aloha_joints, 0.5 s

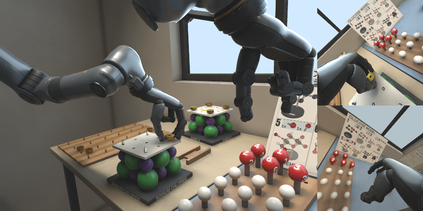R joints 47 111 -71 133 46 -49 86, 502 -400 244, 0 0 -100, 92 -40 0, 40, tips 17 8 124, 27 84 125, 6 44 75, -13 40 67. L joints 41 13 -63 95 10 -80 64, 528 -116 129, -1 -1 -100, -97 23 1, 25, tips 17 -26 123, 25 -69 125, 6 -66 125, -13 -40 66. Torso joints 734. Base. Camera 174 -570 329, 57 80 -20, 80 -59 -8
[0.718, 0.225, -1.108, 1.653, 0.179, -1.391, 1.119, 0.26, 0.017, -0.026, 0.123, 0.025, -0.069, 0.125, 0.006, -0.066, 0.125, -0.013, -0.040, 0.066, 0.819, 1.937, -1.233, 2.317, 0.805, -0.847, 1.502, 0.41, 0.017, 0.008, 0.124, 0.027, 0.084, 0.125, 0.006, 0.044, 0.075, -0.013, 0.040, 0.067, 0.734, 0.000, 0.000, 0.000]

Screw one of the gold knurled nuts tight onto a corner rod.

[0.714, 0.014, -1.083, 1.458, -0.010, -1.692, 1.506, 0.04, 0.018, -0.042, 0.120, 0.025, -0.058, 0.123, 0.006, -0.056, 0.121, -0.013, -0.040, 0.064, 0.819, 1.938, -1.232, 2.319, 0.804, -0.847, 1.503, 0.41, 0.017, 0.008, 0.124, 0.027, 0.084, 0.125, 0.006, 0.044, 0.075, -0.013, 0.041, 0.067, 0.734, 0.000, 0.000, 0.000]
